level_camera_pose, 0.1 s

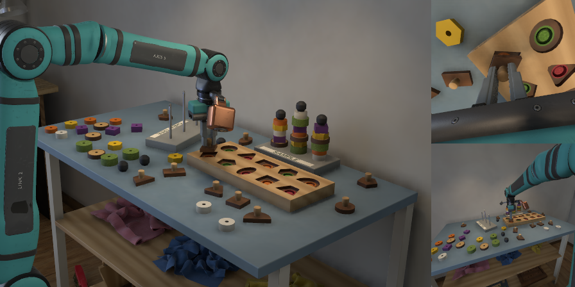R -13 614 1695, 0 100 0, 94 0 35, 17. Camera 1512, 0 34 94, 100 -1 0
R497654674500600500594500535017

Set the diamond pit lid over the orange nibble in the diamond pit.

R497655674500600500594500535011
